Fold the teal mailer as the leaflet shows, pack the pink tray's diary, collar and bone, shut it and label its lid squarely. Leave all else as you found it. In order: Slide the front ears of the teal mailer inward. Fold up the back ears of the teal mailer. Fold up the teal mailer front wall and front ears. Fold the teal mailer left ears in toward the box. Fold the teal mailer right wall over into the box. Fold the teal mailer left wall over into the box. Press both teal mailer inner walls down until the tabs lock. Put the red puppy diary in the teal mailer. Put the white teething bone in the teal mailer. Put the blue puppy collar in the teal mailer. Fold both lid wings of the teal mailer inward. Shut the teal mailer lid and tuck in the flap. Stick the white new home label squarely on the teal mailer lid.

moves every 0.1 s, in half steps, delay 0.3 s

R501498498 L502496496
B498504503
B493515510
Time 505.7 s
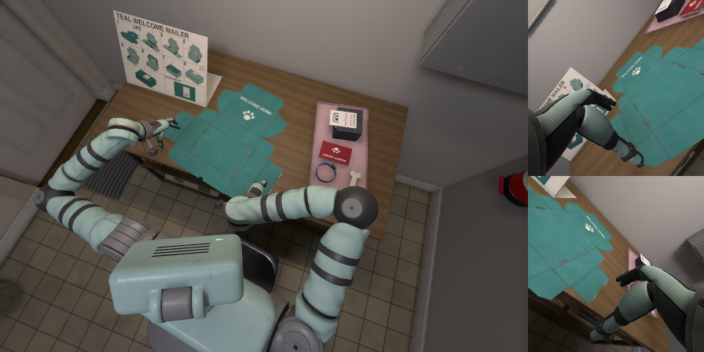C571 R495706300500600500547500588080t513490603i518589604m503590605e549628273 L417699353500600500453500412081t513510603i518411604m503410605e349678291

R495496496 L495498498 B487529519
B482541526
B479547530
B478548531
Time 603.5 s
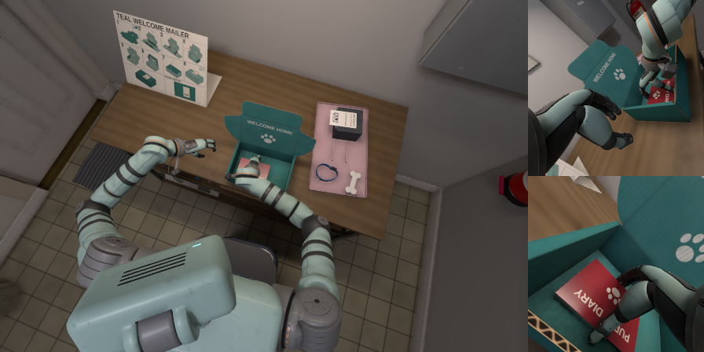C571 R492747340500600501530499595080t513487602i518583605m503583605e544701271 L450713344523596513416527452036t513485605i518437605m503436605e366697284

Rt500496499i500508498m500513499
Rt500499499m501514498
Rt500502501i500504498m501511498
hold
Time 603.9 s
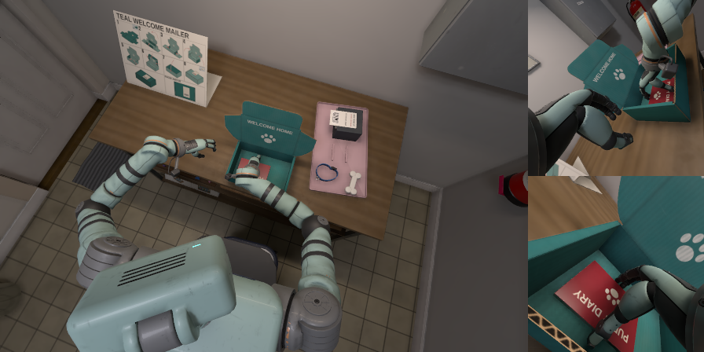C571 R492747340500600501530499595080t513484601i518587604m503586605e544701271 L450713344523596513416527452036t513485605i518437605m503436605e366697284

Rt501502501
Rt500501500m500500499
Rm500498500
Rm499495501
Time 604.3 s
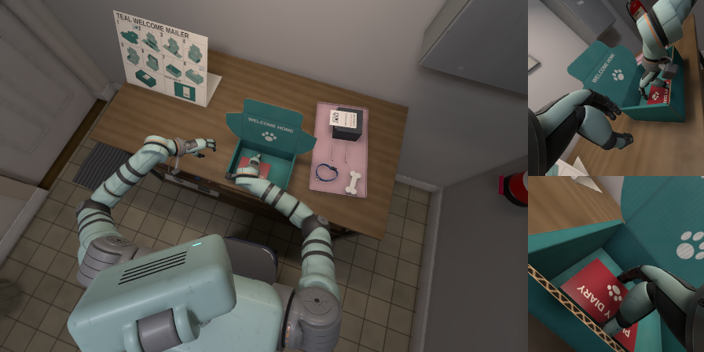C571 R492748340500600500530500595080t513485602i518592602m504599603e544701271 L450713344523596513416527452036t513485605i518437605m503436605e366697284

hold
Rm499495501
Rm500495501
hold
Rm500496501
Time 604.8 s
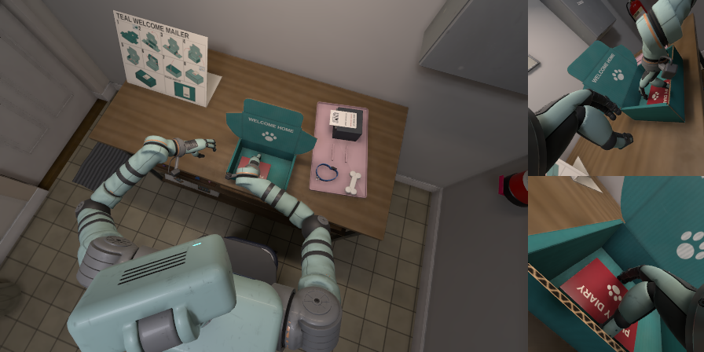C571 R492747340500600500530500595080t513486601i518593602m503596603e544701271 L450713344523596513416527452036t513485605i518437605m503436605e366697284

hold
R502480496m500497501
R502454496
R501432498m500501500
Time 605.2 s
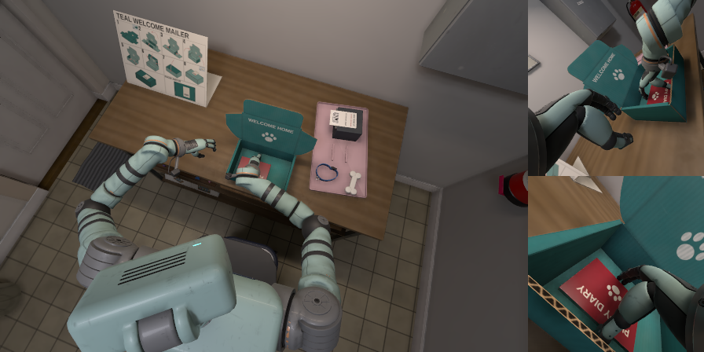C571 R492747340500600500530500595080t513486601i518593602m503594603e544701271 L450713344523596513416527452036t513485605i518437605m503436605e366697284

R501418498t500501500m500500501e502484514
R517412492500496500500t500506503i500494503m500495501e517482512
R541412486501492498500t500511503i500489503m500489501e537486501
R560436479502484495500i500488503m500488501e558488488
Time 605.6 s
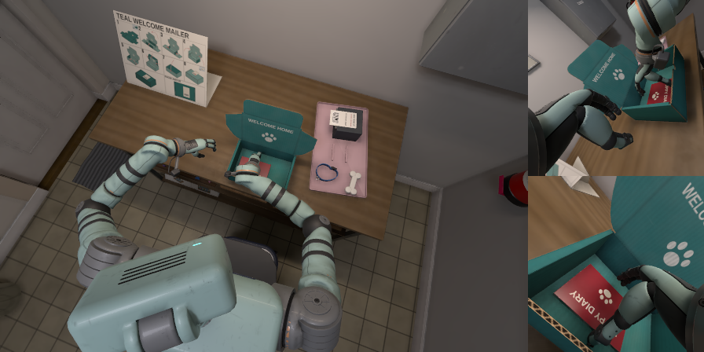C571 R492739340500600500530500595080t513486601i518593602m503591604e545700271 L450713344523596513416527452036t513485605i518437605m503436605e366697284

R569468472504474491500t500509501i500491501m500488500e576486477
R572486471505468489500t500507500i500491500m500488500
R572494471502466490500t500510500i500489500m500488500
R569494472502466490500t500512500i500489500m500495500
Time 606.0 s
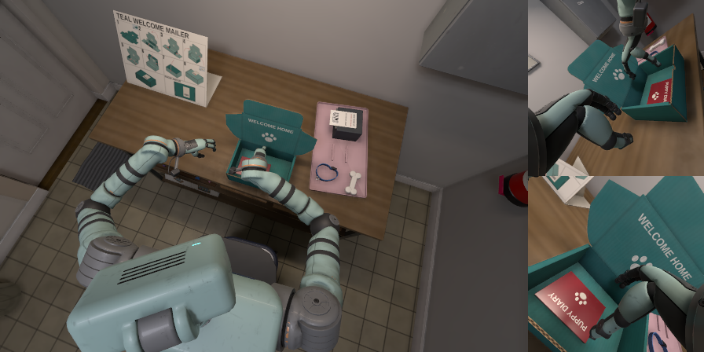C571 R500722337501600501523498597075t513495604i518583605m503582605e553697271 L450713344523596513416527452036t513485605i518437605m503436605e366697284

R569494472505466489500t500505500i500495500m500496500
R569494472505464489500t500505500i500497500
R569494472504464491500t500501500
R569494472504466491500t500507500i500495500m500498500
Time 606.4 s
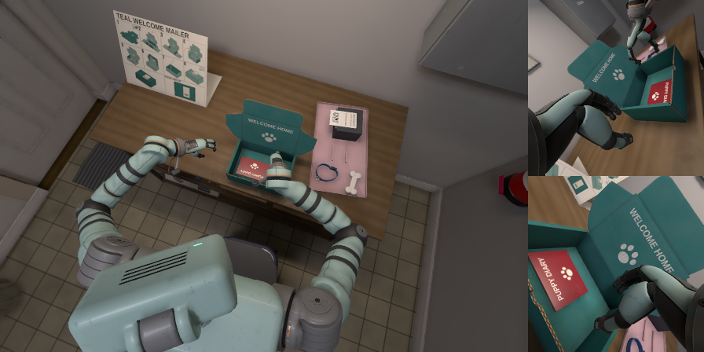C571 R515720332508599506498494600052t513505604i518571605m503570605e572693262 L450713344523596513416527452036t513485605i518437605m503436605e366697284

R569496472505466489500t500502500i500499500m500499500
R570496474505466489500m500501500
R572496475504466491500m500501500
R577496480504466491500
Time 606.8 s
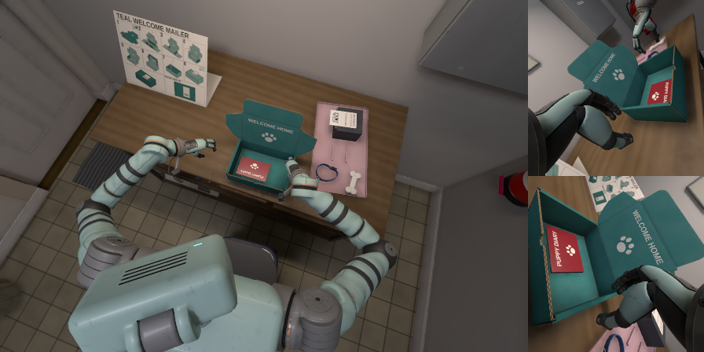C571 R531719326514598513470492595045t513510604i518568606m503568605e588686249 L450713344523596513416527452036t513485605i518437605m503436605e366697284

R585498485505466489500
R593500493505464489500m500499500
R600502501505464489500
R605502505505466489500
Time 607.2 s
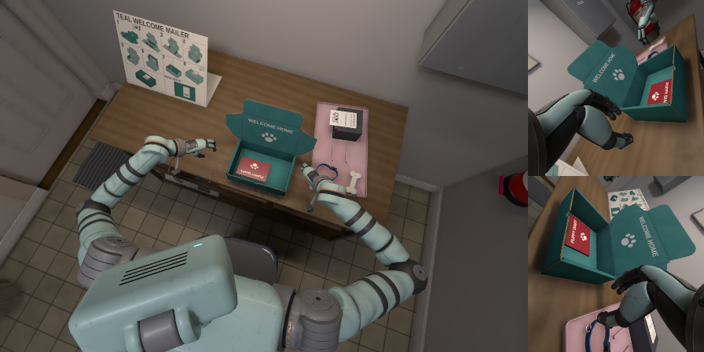C571 R547719321517596520446492584044t513511604i518567605m503568605e598674236 L450713344523596513416527452036t513485605i518437605m503436605e366697284

R607502506505466489500
R605502505505466489500
R604502503505466489500
R596510501504466491500
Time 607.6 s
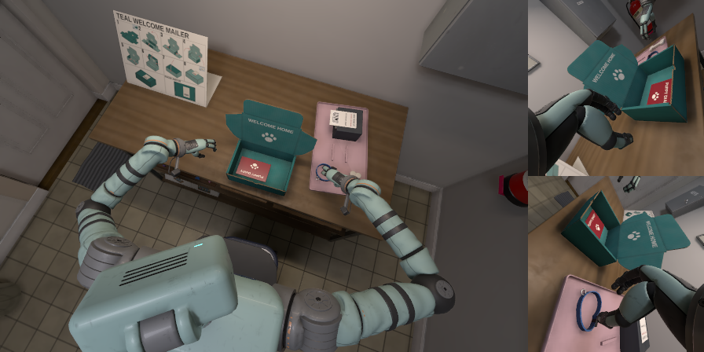C571 R569720321518594528426494567044t513511604i518567605m503567605e603662228 L450713344523596513416527452036t513485605i518437605m503436605e366697284

R584524503504470491500
R556544503503480493500
R522562501502492496500
R503550499
